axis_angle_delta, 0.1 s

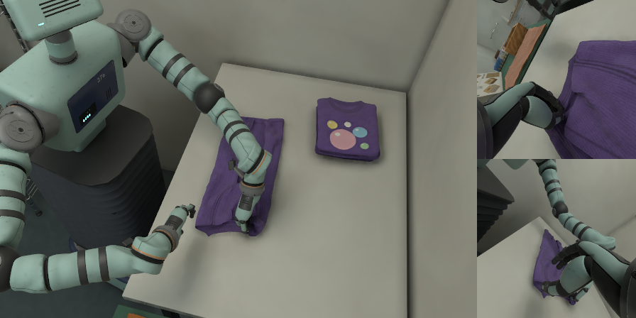R 464 -155 86, -1 38 -92, -3 92 38, 35, tips 12 15 104, 18 63 105, 3 64 105. L 596 -42 17, 14 16 -98, -6 99 15, 0, tips 14 -38 101, 18 -46 103, 4 -49 104. Base. Camera 820 -559 1018, -27 55 -79, 90 44 0

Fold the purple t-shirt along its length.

right position: 0.0 0.0 0.0; gripper: 3.6; thumb: 0.0 0.0 0.0; index: 0.0 0.0 0.0; middle: 0.0 0.0 0.0
left position: 0.0 0.3 0.0; rotation: 0.87 0.49 -0.01 0.6; thumb: 0.0 -0.3 -0.1; index: -0.1 0.3 -0.1; middle: 0.0 0.2 0.0
base: 0.0 0.0 0.0
